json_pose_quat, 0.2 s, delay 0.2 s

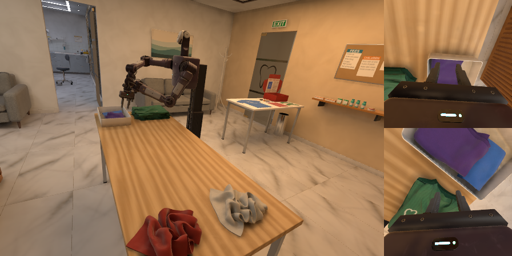R 518 -106 979, 6 -2 -100, 81 -59 6, 38. L 565 107 976, 18 5 -98, 95 23 19, 38. Base. Camera 580 1674 1423, -35 -86 -36, -94 33 11
{"right": {"position": [0.518, -0.106, 0.979], "rotation": [0.023, 0.891, 0.452, 0.022], "gripper": 0.038}, "left": {"position": [0.565, 0.107, 0.976], "rotation": [0.058, 0.616, 0.782, 0.075], "gripper": 0.038}, "base": [0.000, 0.000, 0.000]}

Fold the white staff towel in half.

{"right": {"position": [0.488, -0.083, 0.981], "rotation": [0.005, 0.936, 0.351, 0.006]}, "left": {"position": [0.570, 0.122, 0.982], "rotation": [0.055, 0.616, 0.783, 0.069]}}
